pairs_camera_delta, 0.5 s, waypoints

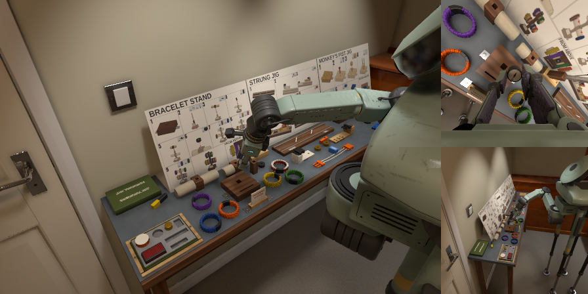R 76 45 904, -16 55 82, 19 -80 57, 28. Base. Camera 1474, -5 -84 -54

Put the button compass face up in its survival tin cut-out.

position x=-165 y=+65 z=-86 rotation rx=-1.4 ry=-21.2 rz=-11.4 grip=-8
